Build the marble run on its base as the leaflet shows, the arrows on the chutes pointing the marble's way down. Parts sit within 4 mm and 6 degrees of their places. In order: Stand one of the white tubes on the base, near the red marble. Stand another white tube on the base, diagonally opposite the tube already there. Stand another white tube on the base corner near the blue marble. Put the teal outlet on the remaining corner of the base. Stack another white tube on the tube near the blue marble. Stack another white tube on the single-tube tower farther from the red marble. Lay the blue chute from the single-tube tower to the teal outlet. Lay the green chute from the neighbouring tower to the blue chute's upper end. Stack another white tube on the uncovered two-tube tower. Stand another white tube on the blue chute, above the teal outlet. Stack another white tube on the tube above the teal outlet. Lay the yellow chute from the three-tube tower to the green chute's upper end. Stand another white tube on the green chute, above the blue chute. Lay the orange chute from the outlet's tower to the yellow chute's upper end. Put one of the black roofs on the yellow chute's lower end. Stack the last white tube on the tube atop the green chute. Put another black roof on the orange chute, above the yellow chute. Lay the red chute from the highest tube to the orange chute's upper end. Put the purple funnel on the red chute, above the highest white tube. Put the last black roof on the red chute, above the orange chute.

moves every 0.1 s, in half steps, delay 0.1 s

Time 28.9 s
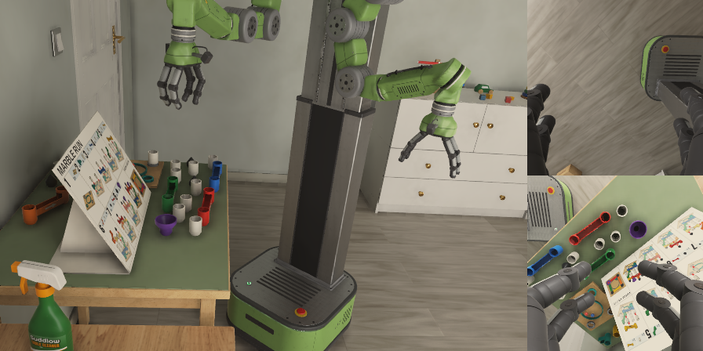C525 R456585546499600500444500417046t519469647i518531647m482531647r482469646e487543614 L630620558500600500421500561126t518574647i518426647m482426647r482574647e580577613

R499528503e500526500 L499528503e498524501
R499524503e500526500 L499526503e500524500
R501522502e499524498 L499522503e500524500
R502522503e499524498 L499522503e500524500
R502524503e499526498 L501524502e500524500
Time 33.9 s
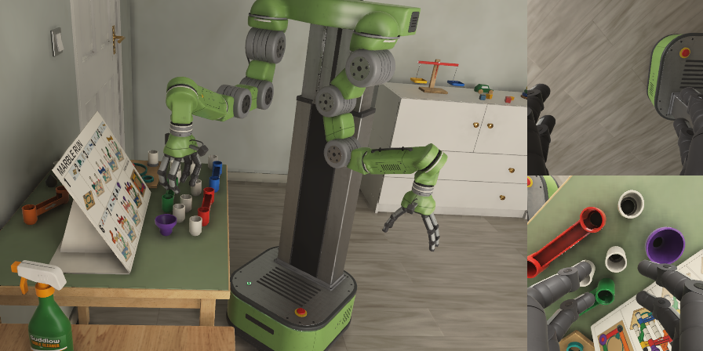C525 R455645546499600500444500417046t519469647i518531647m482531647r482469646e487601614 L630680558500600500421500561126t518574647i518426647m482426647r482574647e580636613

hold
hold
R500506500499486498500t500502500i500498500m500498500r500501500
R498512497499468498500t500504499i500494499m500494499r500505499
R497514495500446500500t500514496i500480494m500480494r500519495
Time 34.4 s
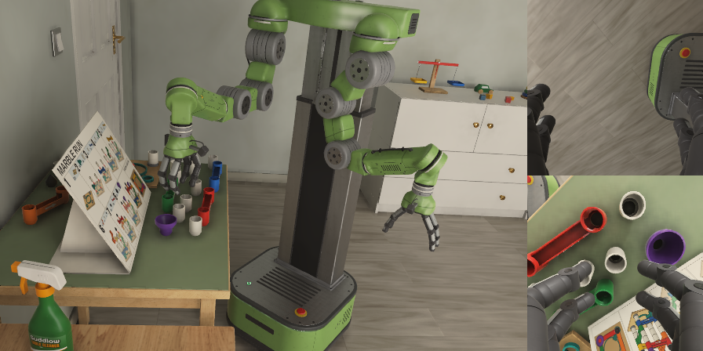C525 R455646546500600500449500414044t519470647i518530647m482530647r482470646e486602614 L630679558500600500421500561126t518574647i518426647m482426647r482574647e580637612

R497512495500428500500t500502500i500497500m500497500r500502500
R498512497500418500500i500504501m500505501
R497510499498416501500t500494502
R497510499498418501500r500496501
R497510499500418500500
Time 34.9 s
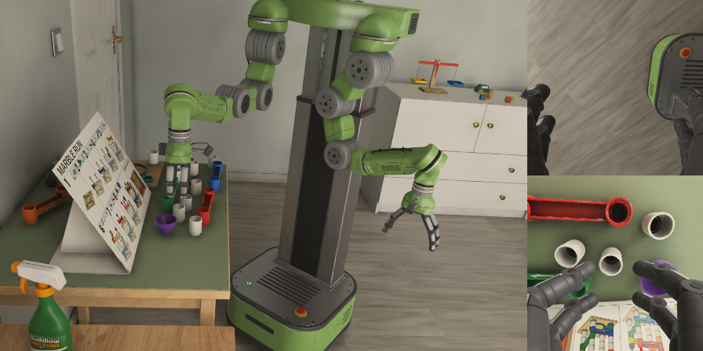C525 R454649544500600500512500401038t519473646i518527646m482527646r482473646e486601613 L630680558500600500421500561126t518574647i518426647m482426647r482574647e580637612

R498508497499416498500e498484497
R498510497499416498500e499482498 Le500498500
R497512495498418501500e499484498 Le500502500
R498514497498424501500e498494497 L501500502
R498512497498442501500e497504495
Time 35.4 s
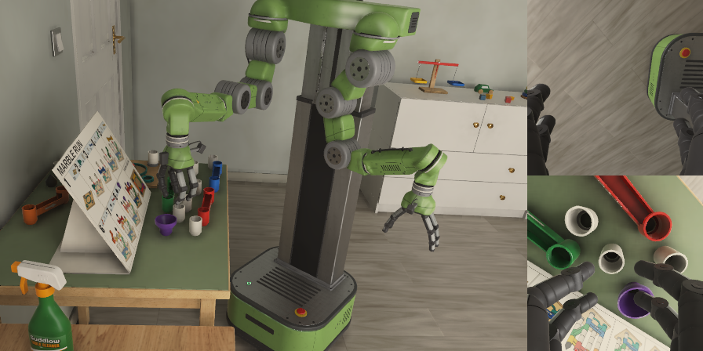C525 R454652543501600500571500429039t519472647i518527646m482528646r482472646e486598613 L630680558500600500421500561126t518574647i518426647m482426647r482574647e580637613

R496510497500462500500e496510493
R499506498500480500500
hold
hold
R499498503
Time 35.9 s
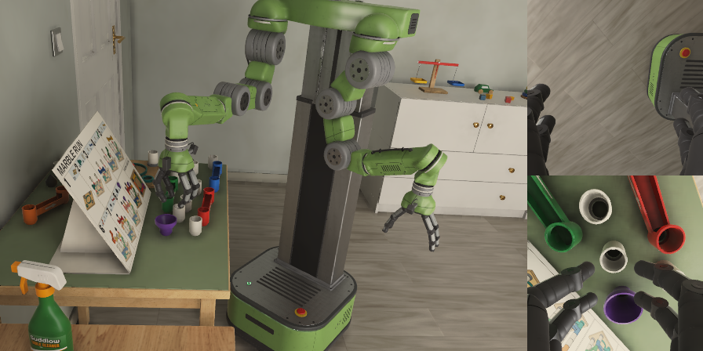C525 R453654542501600500589499455039t519472647i518527646m482528646r482472646e485599612 L630680558500600500421500561126t518574647i518426647m482426647r482574647e580638612

R499502503
R498520501
R500540500
R501548502
R501548502
R501536502
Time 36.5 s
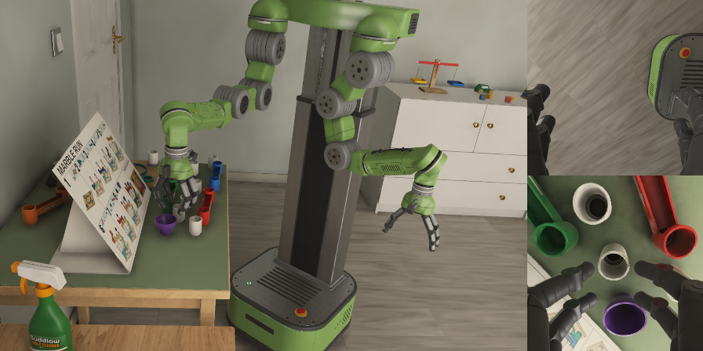C525 R453661542501600500589499455039t519472647i518527646m482528646r482472646e485602612 L630680558500600500421500561126t518574647i518426647m482426647r482574647e580638612

R499522503
R499510503
R499506503
R501502502
hold
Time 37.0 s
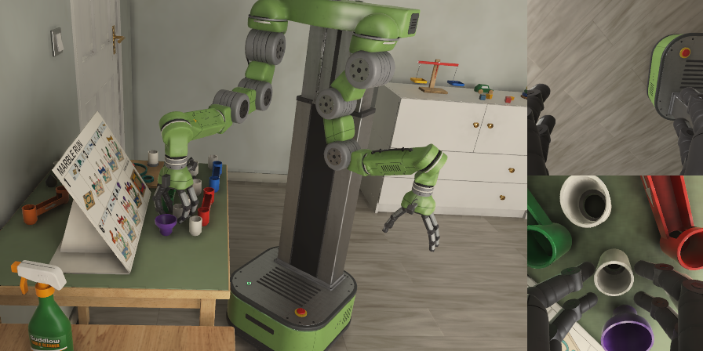C525 R453667542501600500589499455039t519472647i518527646m482528646r482472646e485605612 L630680558500600500421500561126t518574647i518426647m482426647r482574647e580638612

hold
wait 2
Rt500503500i500498500m500498500r500502500
Rt500508500i500492500m500492500r500508500
Rt500512500i500489500m500489500r500511500
Rt500510500i500489500m500489500r500511500
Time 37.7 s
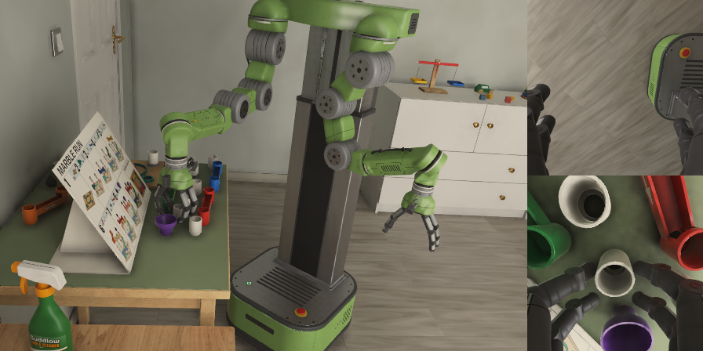C525 R453667542501600500589499455031t519477647i518524647m482524646r482477646e485605612 L630680558500600500421500561126t518574647i518426647m482426647r482574647e580638612

Rt500505498i500491497m500494498r500507498
Rt500517491i500472487m500479489r500521489
Rt500529484i500458475m500466479r500533479
Rt500533482i500456473m500468479r500532479
R501496502t500535482i500455473m500474484
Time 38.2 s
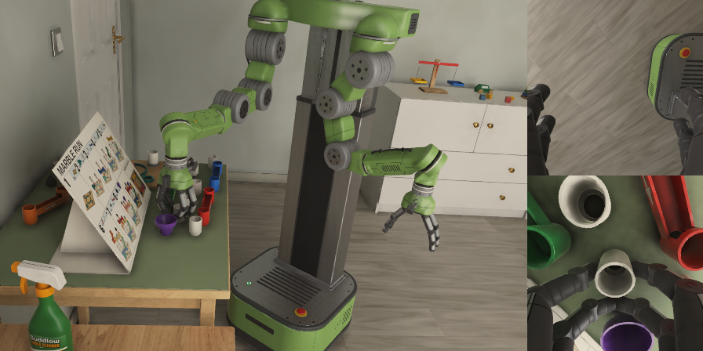C525 R453667542501600500589499455026t519479646i518521646m482505640r482495640e485605612 L630680558500600500421500561126t518574647i518426647m482426647r482574647e580638612

R501484502t500534482r500526484
R499472503
R497468506
R495468512
R492466518
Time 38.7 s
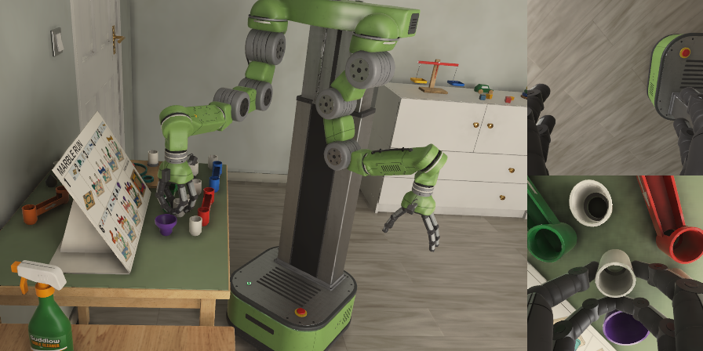C525 R453663542500600500589499455026t519480646i518521646m482505640r482495640e485604612 L630680558500600500421500561126t518574647i518426647m482426647r482574647e580638612

R487464526500502500500
R479464540
R473464550500504500500
R466466558
R463470564502506499500
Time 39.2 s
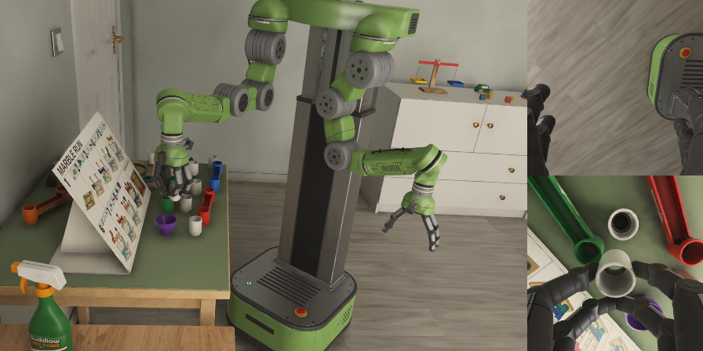C525 R448653551500600499588499453026t519480646i518521646m482505640r482495640e485601618 L630680558500600500421500561126t518574647i518426647m482426647r482574647e580638612

R454476581502508499500
R443480599502510499500e491494558
R434486608500510500500
R430490608501512502500
R428496605503512501500e481514543
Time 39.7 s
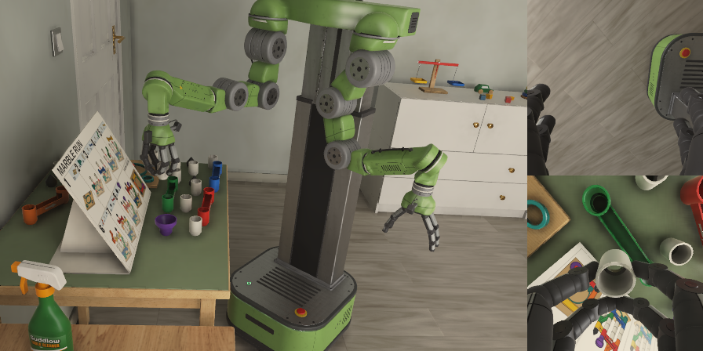C525 R436648571501600499585499447026t519480646i518521646m482505640r482495640e483600631 L630680558500600500421500561126t518574647i518426647m482426647r482574647e580637612

R426498597502512499500e475514533
R424502582502512499500e468506525
R422504569503510501500e463498516
R423508555503508501500
R427512541500508500500
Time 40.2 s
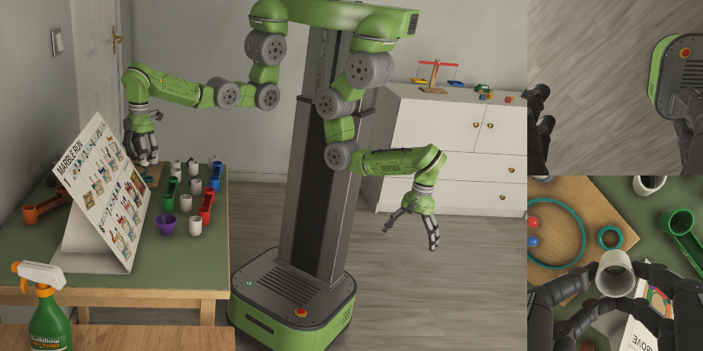C525 R415648595501600499579499438026t519480646i518521646m482505640r482495640e476602639 L630680558500600500421500561126t518574647i518426647m482426647r482574647e580638612

R431510525
R439510514501506502500
R441510501
R438512491499504503500
R430512477499504503500
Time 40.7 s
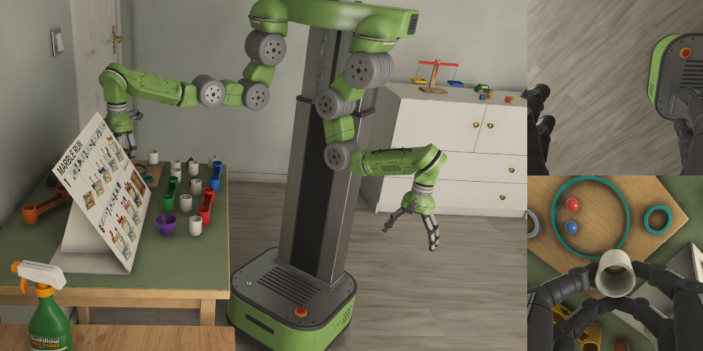C525 R398651599502600500576499435026t519480646i518521646m482505640r482495640e464601638 L630680558500600500421500561126t518574647i518426647m482426647r482574647e580638612

R428512469
R442510471
R463506479
R484500488
hold
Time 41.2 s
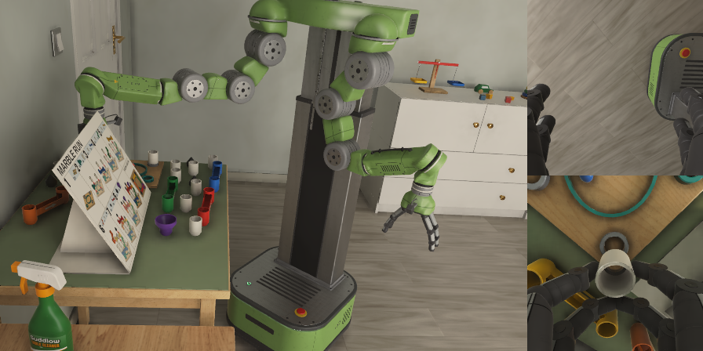C525 R383655593501600500575499433026t519480646i518521646m482505640r482495640e450596631 L630679558500600500421500561126t518574647i518426647m482426647r482574647e580638612

hold
hold
Ri500454472m500474483r500526483
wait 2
R504498500
hold
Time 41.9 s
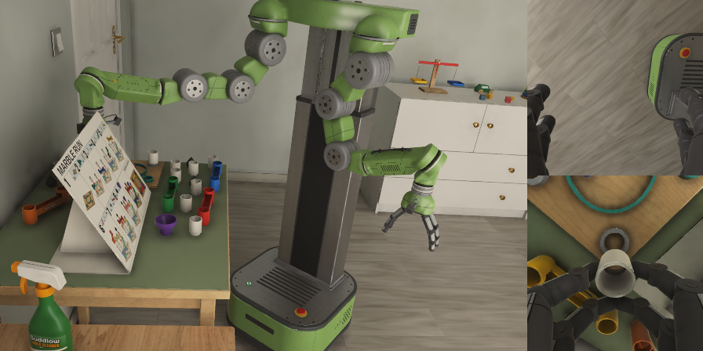C525 R383654593500600500575499433026t519480646i518521646m482505640r482495640e450595631 L630679558500600500421500561126t518574647i518426647m482426647r482574647e580638612

hold
hold
R504502503
R506506506
R508510509
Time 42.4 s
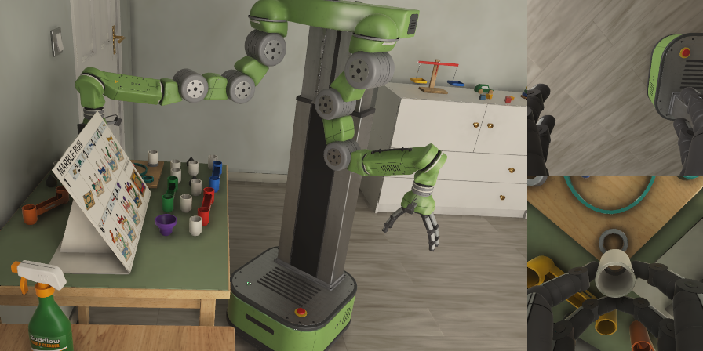C525 R383655593500600500575499433026t519480646i518521646m482505640r482495640e450596631 L630679558500600500421500561126t518574647i518426647m482426647r482574647e580638612

R509510511498500501500
R510512510
R509510509
R507512508
R506512506
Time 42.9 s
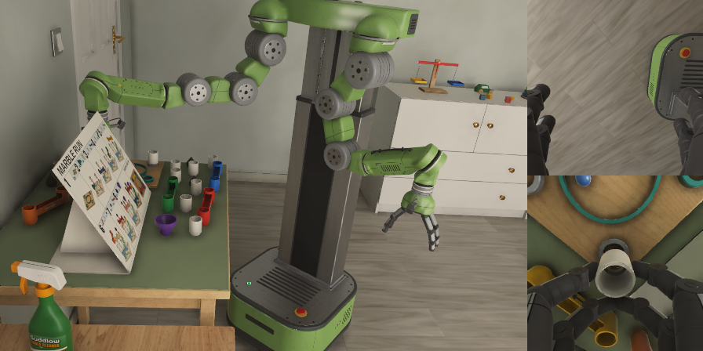C525 R385658595500600499575499433026t519480646i518521646m482505640r482495640e452599633 L630679558500600500421500561126t518574647i518426647m482426647r482574647e580638612

R505510504
R504508503
R502510503
R501514502
R503516501
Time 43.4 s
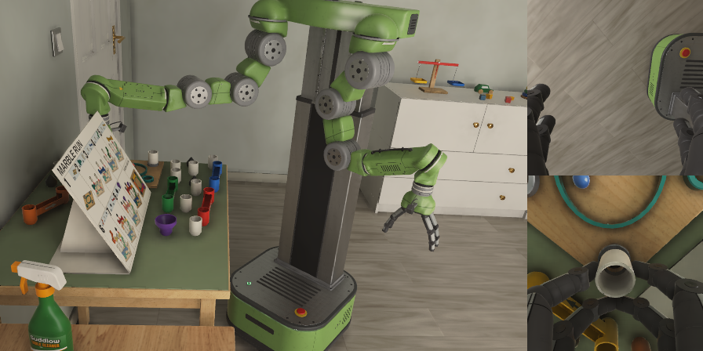C525 R386661596500600499575499433026t519480646i518521646m482505640r482495640e453601634 L630679558500600500421500561126t518574647i518426647m482426647r482574647e580638612

R503514501
R503508501
R503504501
hold
hold
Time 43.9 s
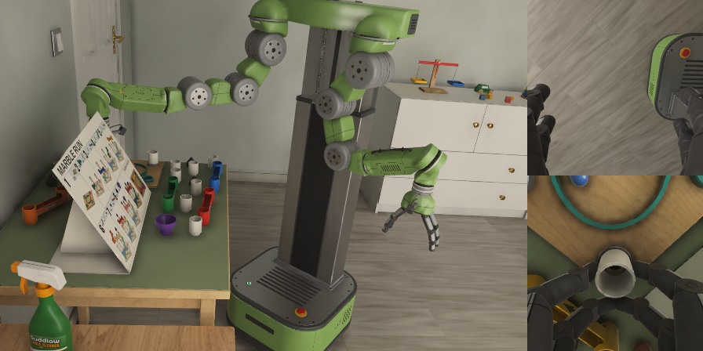C525 R385663596500600499575499433026t519480646i518521646m482505640r482495640e453603634 L630680558500600500421500561126t518574647i518426647m482426647r482574647e580638612

R503502501t500518493i501474489m500486492r500514492
Rt500499500i500499500m500499500r500501500
Ri500501500m500501500r500499500
R503500501t500499500i500501500m500501500r500499500
Rt500499500i500501500m500501500r500499500
Rt500498500i500502500m500502500r500498500
Rt500491500i500508500m500515503r500485503
Rt500490500i500508500m500519504r500481504
Rt500494500i500505500m500518504r500482504
Rt499500500r500488502
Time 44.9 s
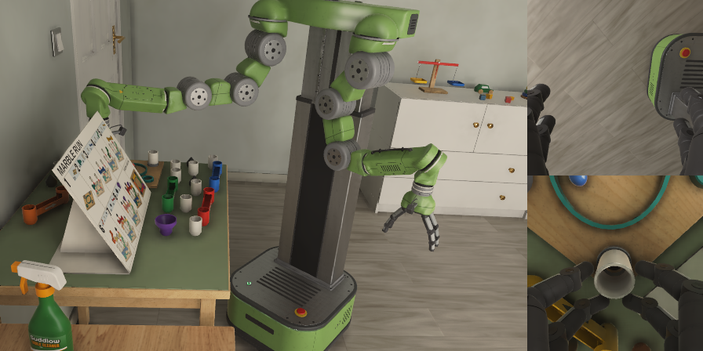C525 R386663596500600499575499433044t519469646i518530646m482519644r482482644e453603634 L630679558500600500421500561126t518574647i518426647m482426647r482574647e580638612

R501496502t500502500m500506501r500493501
R501482502m500503501
R503464501m500502501r500498501
R503456501e500476500
R504458503e500476500
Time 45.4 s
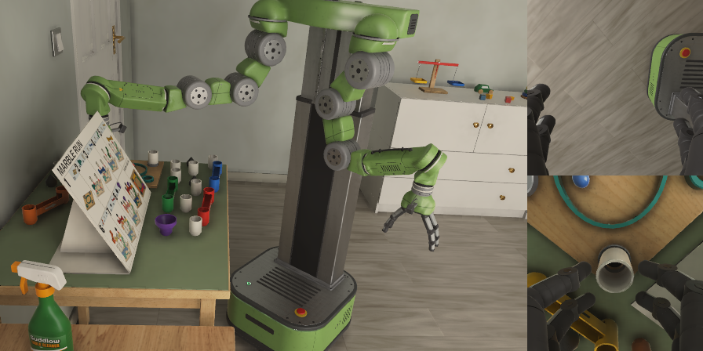C525 R386661596500600499575499433046t519469646i518531646m482530646r482470646e453601634 L630679558500600500421500561126t518574647i518426647m482426647r482574647e580638612

R508464507500502500500e505484504
R518468511e514492508 Le500500500
R531470519500502500500e527500515 Le500504500
R546470525500504500500e537504521 Le500506500
R552476523500506500500
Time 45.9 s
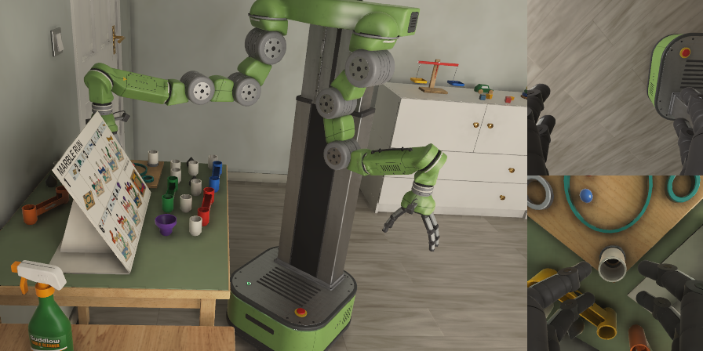C525 R389651598500600499574499433046t519469646i518531646m482531647r482469647e456598636 L630679558500600500421500561126t518574647i518426647m482426647r482574647e580638612

R554482518502506499500
R553486509501506497500
R554488502501508497500
R560490492501510497500
R564492483502512499500
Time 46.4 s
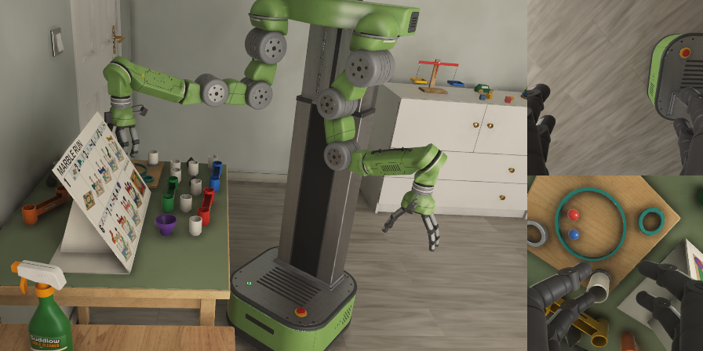C525 R402647601500600498570499428046t519469646i518531646m482531647r482469647e467601640 L630679558500600500421500561126t518574647i518426647m482426647r482574647e580638612

R566494470500512500500
R565498457500514500500
R569502439501520497500
R574506419501524497500
R577510404499526498500
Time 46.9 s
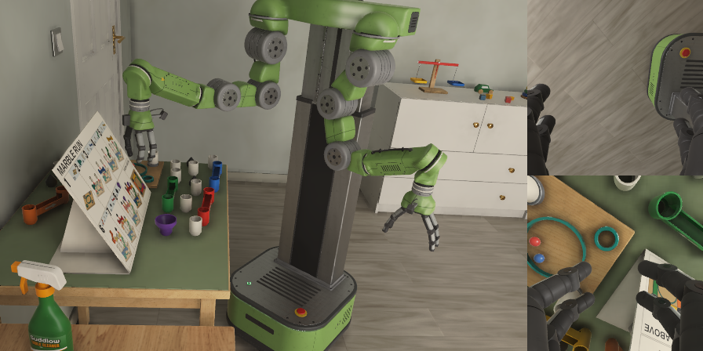C525 R419646592499600499560500420046t519469646i518531646m482531647r482469647e477604639 L630680558500600500421500561126t518574647i518426647m482426647r482574647e580638612

R577512397500526500500
R577512397500528500500e516510447
R576512395499526498500e516504443
R577512395499524498500 Le498494501
R576512393497522499500
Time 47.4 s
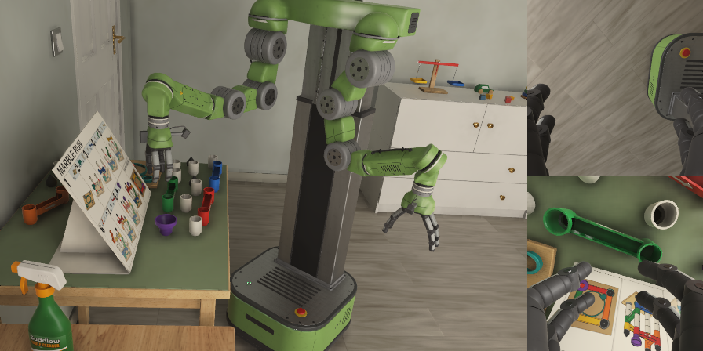C525 R436649569499600500541500409046t519469646i518531646m482531647r482469647e482607626 L630680558500600500421500561126t518574647i518426647m482426647r482574647e580638612

R576512393497520499500
R575514396497518499500
R569510402498512501500
R561510413498508501500
R544506436
